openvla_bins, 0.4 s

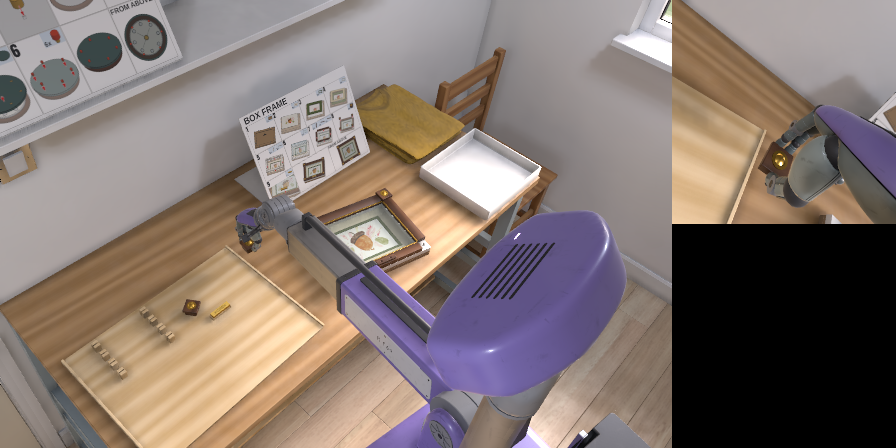R -232 47 1697, -6 68 73, -64 -59 49, 33, tips 15 23 122, 24 71 123, 6 71 123, -8 28 64, -16 31 56. Base. Camera 1390, 6 -68 -73

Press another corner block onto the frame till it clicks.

181 95 163 127 137 140 51 128 128 128 128 128 128 128 128 128 128 128 128 128 128 128 128 128 128
